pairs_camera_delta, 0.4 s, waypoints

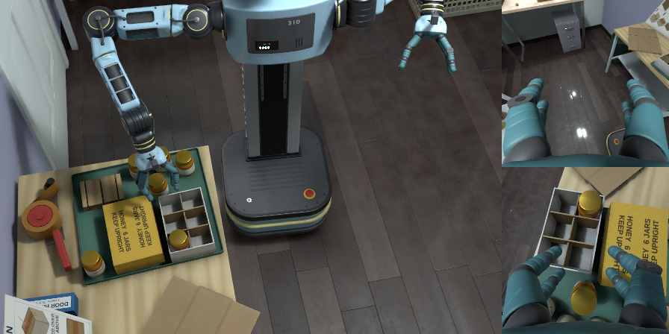R -258 65 1923, 25 87 43, -90 37 -22, 63, tips 19 -40 131, 19 39 131, -19 40 131, -19 -40 131. L 472 -270 1791, -9 100 3, -99 -9 14, 112, tips 19 66 131, 19 -66 131, -19 -66 131, -19 66 131. Base. Camera 2547, -3 -55 -84

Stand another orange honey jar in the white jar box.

R: position x=-18 y=-43 z=+32 rotation rx=+0.8 ry=-2.1 rz=-3.2 grip=+1 thumb thumb_x=+0 thumb_y=+0 thumb_z=+0 index index_x=+0 index_y=+1 index_z=+0 middle middle_x=+0 middle_y=+0 middle_z=+0 ring ring_x=+0 ring_y=+0 ring_z=+0 | L: position x=+0 y=-1 z=+0 | base forward=+0 left=+0 turn_left=+0.0
